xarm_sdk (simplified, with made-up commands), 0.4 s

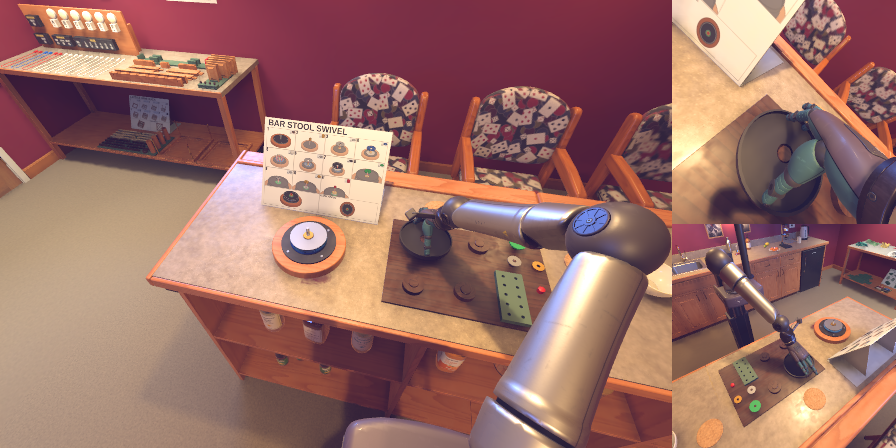R 690 49 43, -6 4 -100, 98 21 -6, 96, tips 12 -17 121, 23 116 120, 5 153 102, -17 117 118, -39 126 82. Base. Camera 23 171 774, 67 15 -73, 22 -98 0
arm.set_servo_cartesian([690.0, 48.6, 43.1, -176.8, -2.8, 101.7])
arm.set_gripper_position(850)
arm.move_thumb(12.0, -16.5, 120.9)
arm.move_index(23.3, 116.0, 119.7)
arm.move_middle(4.5, 152.9, 101.9)
arm.move_ring(-17.3, 116.7, 118.2)
arm.move_little(-39.3, 125.9, 81.7)
base.move(0.0, 0.0, 0.0)

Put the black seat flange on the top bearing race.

arm.set_servo_cartesian([689.5, 48.7, 54.9, -176.9, -2.7, 101.7])
arm.move_thumb(15.2, -34.5, 111.0)
arm.move_index(24.6, 121.3, 116.5)
arm.move_middle(4.3, 152.4, 102.4)
arm.move_ring(-19.5, 128.9, 111.3)
arm.move_little(-39.3, 126.1, 81.7)
